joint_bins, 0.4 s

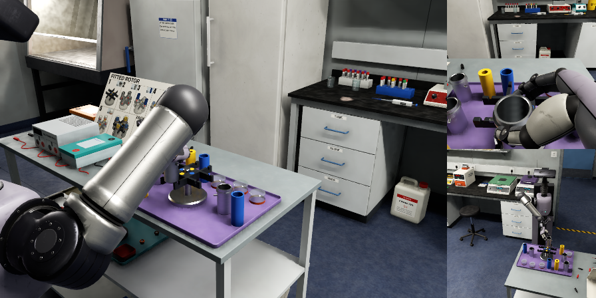R joints 132 18 39 104 42 34 -7, 607 32 173, 40 65 -64, 85 -52 1, 40, tips 13 12 105, 20 64 105, 5 65 106, -9 37 47. Torso joints 694. Base. Camera -254 -586 627, 82 42 -38, 46 -89 0

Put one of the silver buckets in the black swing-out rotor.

106 130 131 126 101 138 142 81 128 130 128 128 128 128 128 128 128 128 128 128 128 128 128 128
